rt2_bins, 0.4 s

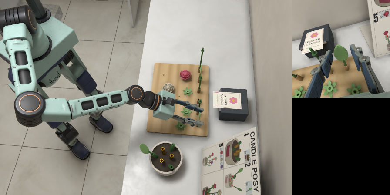R 709 199 103, 74 46 -50, 53 -85 0, 48. Camera 916 -268 1162, -35 34 -87, 78 62 -7

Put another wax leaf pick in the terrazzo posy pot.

0 128 128 128 127 128 128 198
